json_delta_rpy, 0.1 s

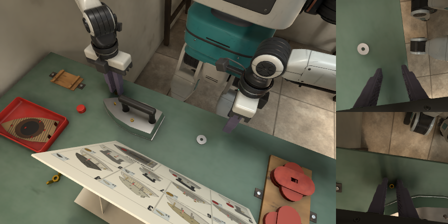R 382 -241 15, 4 1 -100, -13 99 0, 20. L 310 148 53, 0 0 -100, -99 -13 0, 46. Base. Camera 666 118 580, -46 -24 -86, -52 85 4

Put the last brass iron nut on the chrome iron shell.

{"right": {"position": {"x": 0.0, "y": 0.2, "z": -0.4}, "rotation": {"roll": -0.1, "pitch": 0.2, "yaw": 0.0}, "grip": 0.00}}
